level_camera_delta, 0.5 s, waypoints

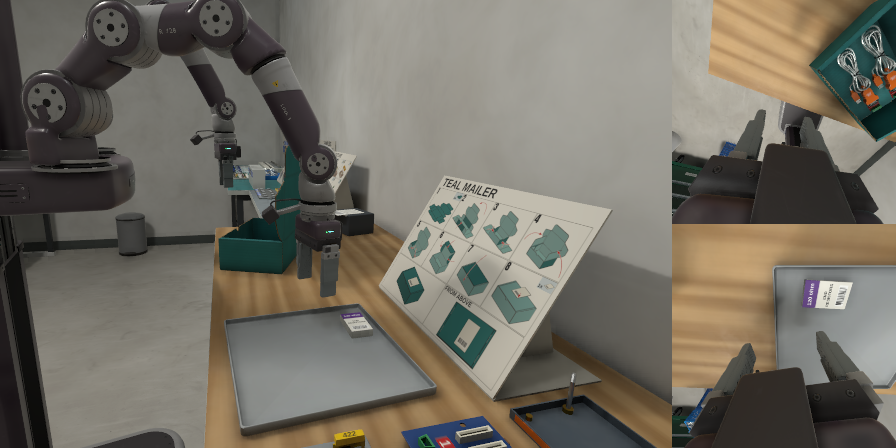R -32 276 714, -1 100 0, 50 1 -87, 88. L -341 162 1247, 0 100 0, 45 0 -89, 51. Base. Camera 355, 1 22 97, 100 -3 0

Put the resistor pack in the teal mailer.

R578520458499528499505 L500500500500500500500 B500500500
